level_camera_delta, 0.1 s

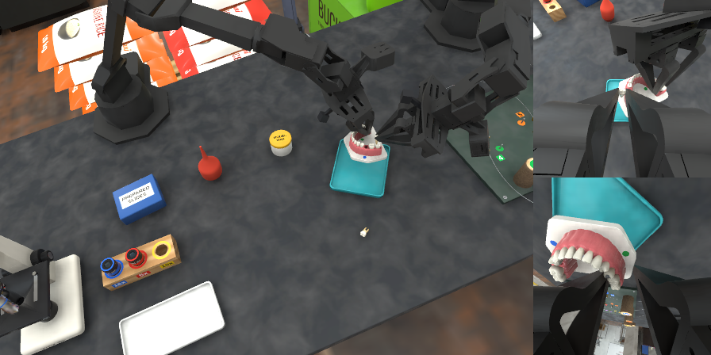R 124 579 492, 47 88 -3, -32 20 93, 26. L 141 521 416, -66 73 17, 31 6 95, 8. Camera 663, -11 83 55, 99 13 0

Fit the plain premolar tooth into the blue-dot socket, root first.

R500500500500500500490 L495505505500500498495
